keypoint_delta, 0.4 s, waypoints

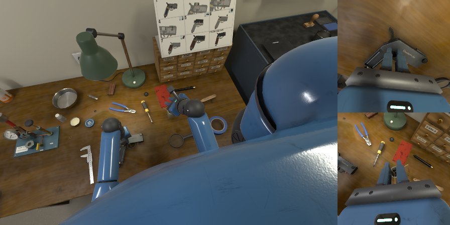R 3 667 400, -41 71 57, 60 -25 76, 19. L -242 835 248, 0 100 0, 85 0 52, 14. Base. Head -29 63. Camera 872, 0 89 46, 100 0 0

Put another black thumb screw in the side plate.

R500500500500500500500500500 L500500500513500495487500505 B500501500 E500500
